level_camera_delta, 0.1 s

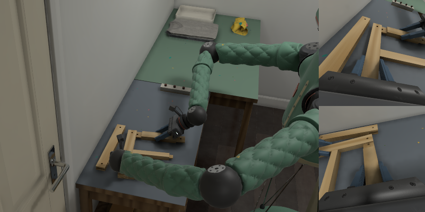R 62 1136 1451, -78 62 7, 9 0 100, 39. L -72 1137 1295, 6 60 80, 100 0 -8, 40. Camera 1156, 3 56 83, 100 -6 0

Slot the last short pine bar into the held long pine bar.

R482502501500500500462 L500501501500501500490
